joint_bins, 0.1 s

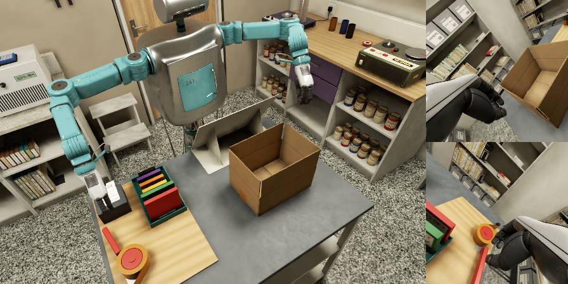R joints 84 95 -90 90 87 -44 7, 423 -594 213, 0 0 -100, 99 -16 0, 25, tips 15 27 124, 21 66 125, 4 67 126. L joints 96 52 -82 99 76 -62 27, 558 212 332, 8 -4 -100, -91 40 -9, 6, tips 15 -36 124, 21 -57 125, 4 -57 125. Torso joints 411. Base. Camera 1086 -563 972, -61 39 -69, 59 80 -7

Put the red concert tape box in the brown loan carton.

128 128 129 130 126 127 131 67 128 128 128 128 128 128 128 128 128 127 129 128 128 129 129 126 16 128 128 128 128 128 128 128 128 128 128 128 132 128
